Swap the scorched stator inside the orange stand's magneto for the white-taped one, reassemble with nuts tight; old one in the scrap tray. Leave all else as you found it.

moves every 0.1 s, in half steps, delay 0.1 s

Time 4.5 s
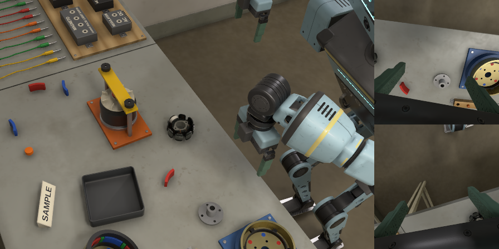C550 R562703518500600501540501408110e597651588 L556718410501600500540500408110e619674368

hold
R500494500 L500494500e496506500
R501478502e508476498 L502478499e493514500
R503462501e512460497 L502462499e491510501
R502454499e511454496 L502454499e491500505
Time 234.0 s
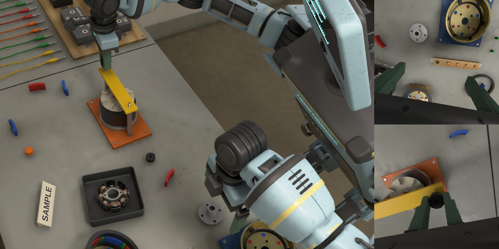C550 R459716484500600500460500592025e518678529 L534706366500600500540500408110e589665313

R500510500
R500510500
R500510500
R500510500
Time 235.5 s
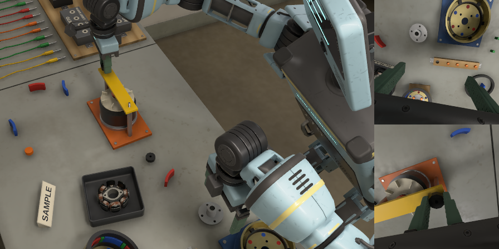C550 R459719484500600500460500592025e518680530 L534706366500600500540500408110e589665313

R500502500498594501500
R499502498498612501500e498500501
R499502498499612503500
R499502498499612503500e501496502
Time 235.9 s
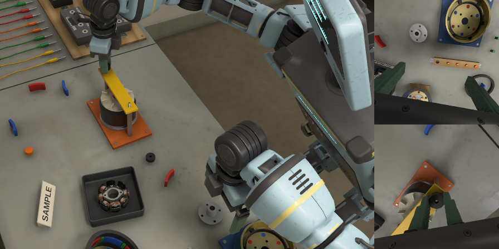C550 R459719484500600500535500594025e518680530 L534705366500600500540500408110e589665313

R499502498499614503500
R499502498499612503500
R497502499499612503500e500498500 Le500502500
R497502499499612503500
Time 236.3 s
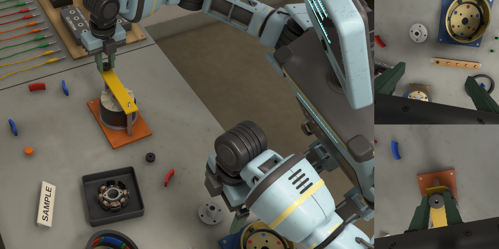C550 R459719484500600500593500535025e518680530 L534706366500600500540500408110e589665313

R498502501499612503500
R498502501499612503500e501498502 Le500502500
R498502501499612503500
R498502501501614502500
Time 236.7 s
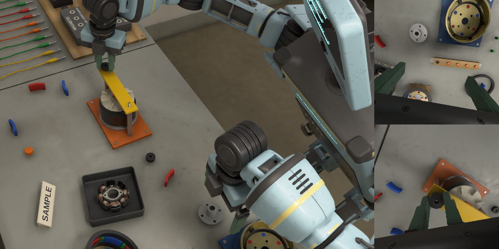C550 R459719484501600500583499445025e518680530 L534706366500600500540500408110e589665313

R498502501501614502500e503498501
R498502501502612503500
R498502501502614503500
R498502501502612503500e504498502
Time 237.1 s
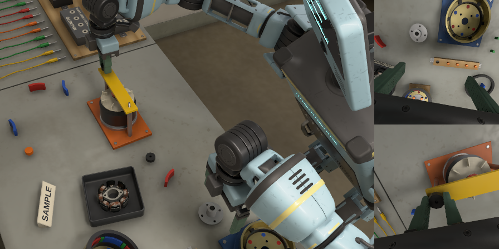C550 R459719484501600499524499403025e518680530 L534705366500600500540500408110e589665313

R498502501501612502500
R498502501501612502500
R498502501501614502500e503496501
R498502501501612502500
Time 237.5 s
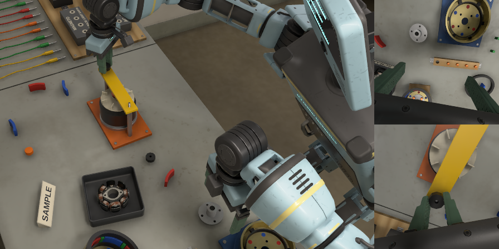C550 R459720484500600499443500418025e518679530 L534706366500600500540500408110e589665313

R500502500501612502500
R500502500501614502500e500498500
R500502500501612502500
R500502500501612502500
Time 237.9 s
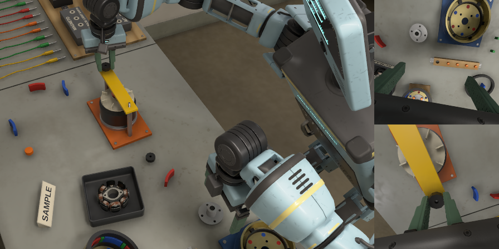C550 R459720484500600499401500489025e518679530 L534705366500600500540500408110e589665313

R500502500503606501500e502494499
R500502500503580501500
R500502500501548502519
R500502500501522502500
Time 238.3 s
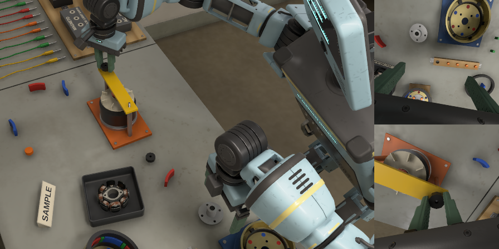C550 R459720484500600499412500547033e519679530 L534706366500600500540500408110e589665313

hold
R500498500502500499500
R500498500502492499500
R500500500500450500500
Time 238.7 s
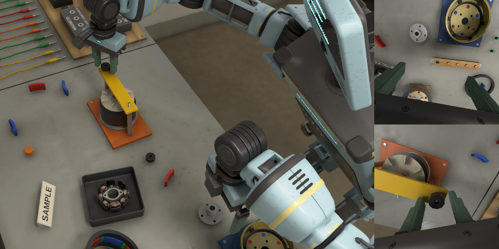C550 R459720484500600500412500547044e518678530 L534706366500600500540500408110e589665313

R499500498500408500500
R498500501502388499500e498500497
R500500500502384499500
R500500500499382498500
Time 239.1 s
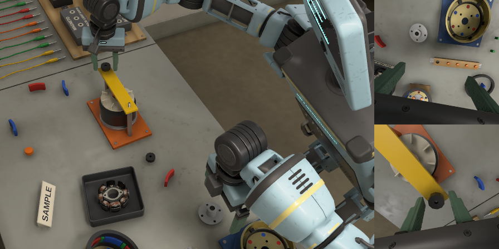C550 R459720484500600500407500462044e518679530 L534706366500600500540500408110e589665313

R500502500499384498500e503500501
R500500500502384499500
R500498500502384499500
R500500500500384500500e500500500
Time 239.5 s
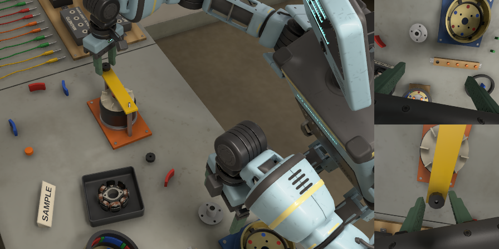C550 R459720484500600500459500409044e518680530 L534706366500600500540500408110e589665313

R500502500500384500500
R500500500502384499500
R500500500502384499500e501498497
R500500500499384498500
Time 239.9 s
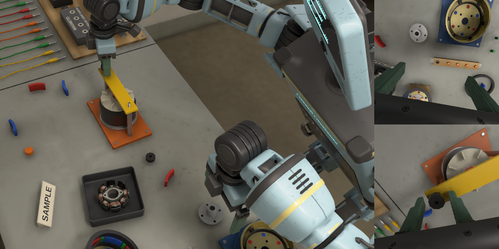C550 R459720484500600500544500410044e518679530 L534706366500600500540500408110e589665313

R500500500499390498500
R500500500502418499500
R500500500501452502460
R500500500500478500460
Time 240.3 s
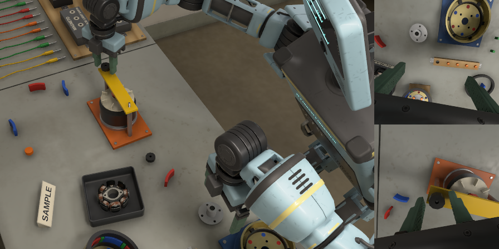C550 R459720484500600500589500454030e518680530 L534706366500600500540500408110e589665313

R500500500500494500463
hold
R500500500500508500500
R500500500500548500500e500494500
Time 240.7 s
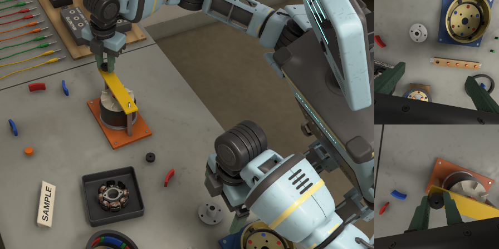C550 R459720484500600500588500453025e518680530 L534706366500600500540500408110e589665313

R500500500500592500500
R500500500500612500500
R500500500499616503500e500496500 Le500504500
R500500500499616503500
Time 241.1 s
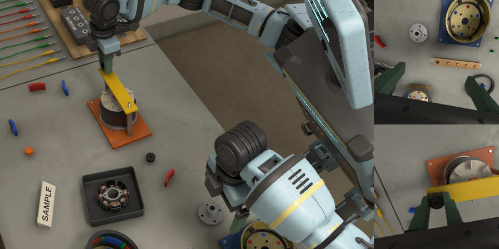C550 R459720484500600500520500402025e518679530 L534706366500600500540500408110e589665313

R500500500501616502500
R500500500501616502500e503496501
R498500501499618503500
R498500501499616503500
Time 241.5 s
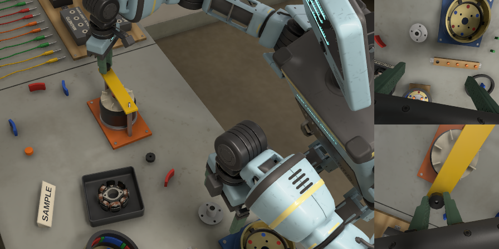C550 R459720484501600500447500415025e518679530 L534705366500600500540500408110e589665313

R498500501501616502500
R500500500501616502500e503494501
R500500500501616502500
R498500501502618503500
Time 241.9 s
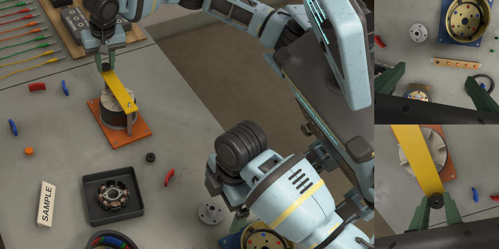C550 R459720484501600499401501487025e518679530 L534705366500600500540500408110e589664313

R498500501502612503500
R498500501502580503500e504496502
R500500500501548502519
R500500500501522502500
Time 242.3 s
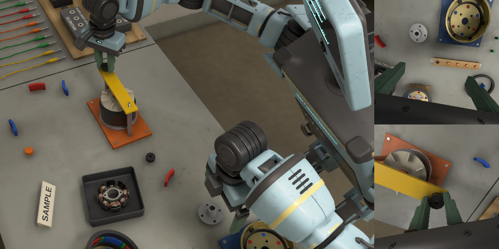C550 R459720484501600499411501546025e518679530 L534706366500600500540500408110e589665313

hold
hold
hold
hold
R500500500500452500500
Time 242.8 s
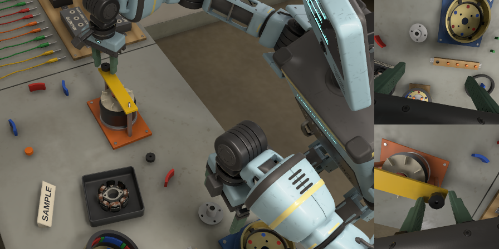C550 R459720484500600500413500549044e518679530 L534706366500600500540500408110e589665313

R500500500500404500500
R500502500500388500500e500500500
R500500500500388500500
R500498500502386499500
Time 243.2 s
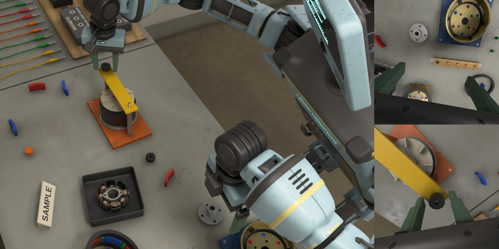C550 R459720484500600500401500485044e518679530 L534705366500600500540500408110e589665313

R500502500502386499500e498500497
R500500500500386500500
R500500500500386500500
R500500500502386499500e501500497
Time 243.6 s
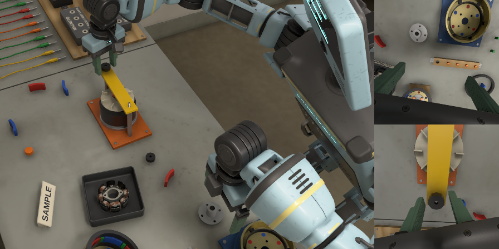C550 R459720484499600500447500415044e518680530 L534706366500600500540500408110e589664313

R500500500502386499500
R500500500501386497500
R500500500501386497500e502500499
R499500498500386500500
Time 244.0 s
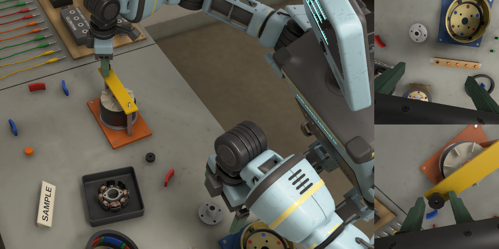C550 R459720484500600500529500404044e518680530 L534706366500600500540500408110e589664313

R500500500500386500500
R500502500502386499500e500498500 Le502500499
R498500501502386499500
R500498500500386500500
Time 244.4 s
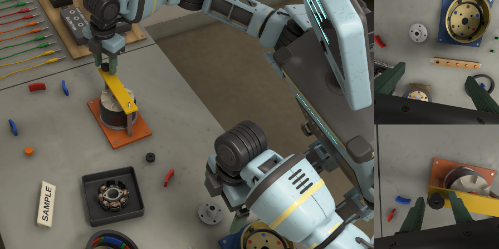C550 R459720484500600500595500469044e518680530 L534706366500600500540500408110e589664313

R500500500499386498500
R500500500501386497500e500498500
R500500500502386499500
R500500500500386500500
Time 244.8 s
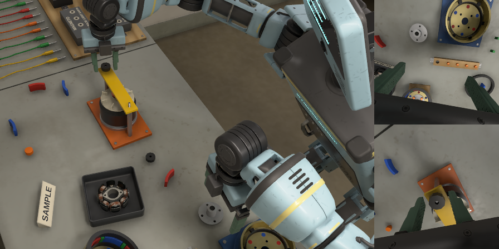C550 R459720484500600500591500542044e518680530 L534705366500600500540500408110e589664313

R500502500500386500500e499500503
R500500500500386500500
R500498500500386500500
R500500500502388499500
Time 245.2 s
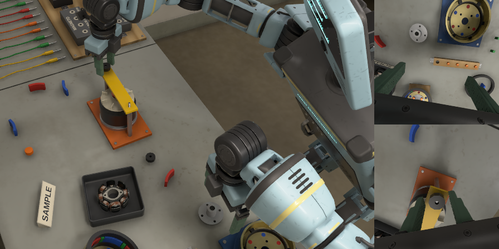C550 R459720484500600500527500596044e518681530 L534706366500600500540500408110e589664313

R500500500502412499500e500496500
R500502500500442500460 Le499508498
R500500500500472500460
R500500500500490500461
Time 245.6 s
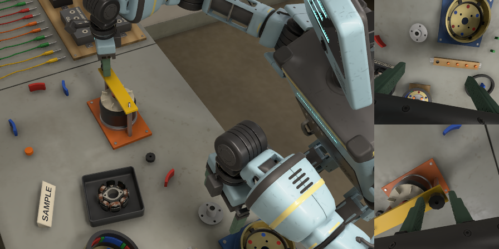C550 R459720484500600500471500596031e518681530 L534706366500600500540500408110e588665313

hold
R499496498500504500500
R499496498498540501500
R499496498498584501500e501496502
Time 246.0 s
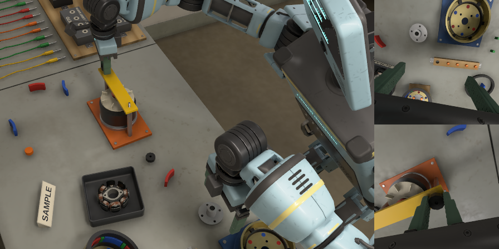C550 R459720484500600500473500596025e518681530 L534706366500600500540500408110e588665313

R500498500498608501500
R500498500499614503500
R497498499499614503500e501496502
R497498499499612503500
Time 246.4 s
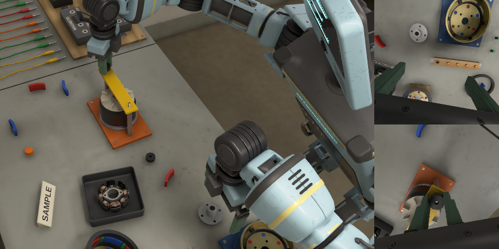C550 R459720484501600500560499580025e518680530 L534706366500600500540500408110e588665313

R498498501499612503500
R498498501499614503500e502496503 Le500502500
R498498501499616503500
R498498501500616504500
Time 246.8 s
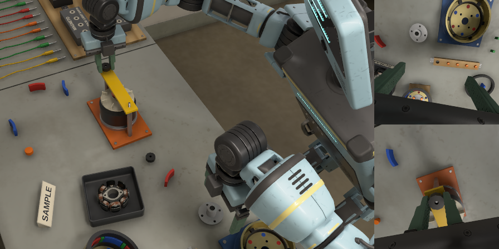C550 R459720484501600500598499519025e518680530 L534706366500600500540500408110e589665313

R498498501500614504500
R500498500502612503500e501494502 Le500502500
R500498500502612503500
R500498500502614503500
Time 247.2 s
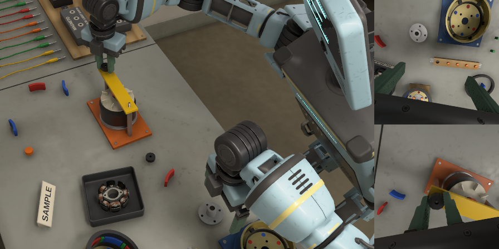C550 R459720484501600499578499438025e518680530 L534706366500600500540500408110e588665313

R500498500501614502500e503498501
R500498500501616502500
R500498500501614502500
R500498500502614503500e500494500 Le502500499
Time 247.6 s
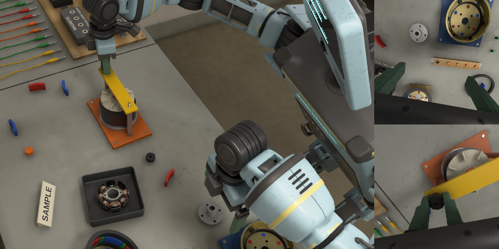C550 R459720484501600499505499400025e518680530 L534705366500600500540500408110e588665313

R500498500501614502500
R500498500501614502500
R500498500501612502500e499498498
R500498500501614502500
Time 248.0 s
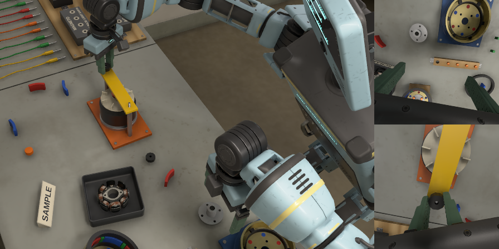C550 R459721484500600499428500431025e518680530 L534706366500600500540500408110e589665313

R500498500501614502500e498496497
R500498500501616502500
R500498500501614502500e499496498
R500498500501594502500
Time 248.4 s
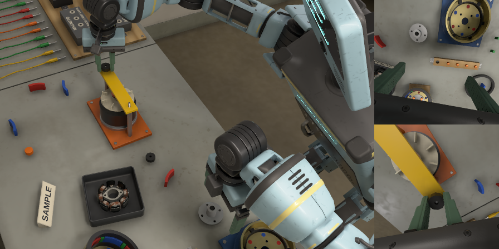C550 R459721484500600499400500510025e518679530 L534706366500600500540500408110e589665313

R500498500501562502519
R500498500501534502500
hold
hold
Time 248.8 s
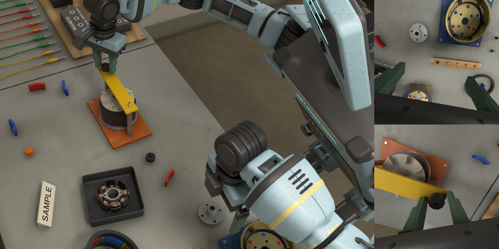C550 R459720484500600500413500549044e518679530 L534706366500600500540500408110e589665313

R498500501
hold
hold
hold
R502500499
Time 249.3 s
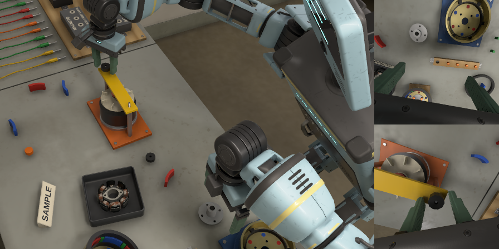C550 R459720484500600500413500549044e518679530 L534706366500600500540500408110e589665313

R502500499500494500500
R500500500502454499500e502494499
R500500500502410499500
R500500500499390498500
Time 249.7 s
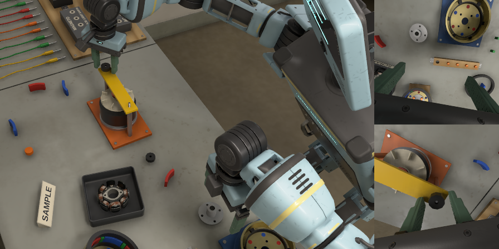C550 R459720484500600500401500516044e518679530 L534706366500600500540500408110e589665313

R500502500499388498500
R500502500502386499500e502498499
R500500500502384499500
R500498500500386500500
